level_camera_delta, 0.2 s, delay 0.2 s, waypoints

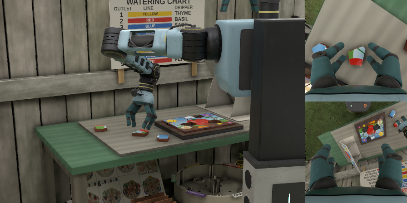R 345 41 1771, 0 100 0, -99 0 -14, 112, tips 19 -66 131, 19 66 131, -19 66 131, -19 -66 131. L -59 485 1654, -20 92 -33, -85 1 53, 53, tips 19 35 131, 19 -35 131, -19 -34 131, -19 35 131. Base. Camera 545, 0 23 97, 100 1 0

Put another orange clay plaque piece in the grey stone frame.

R500500500500500500500 L499503500500501501500t500499500i500499500m500500500r500501500 B500500500
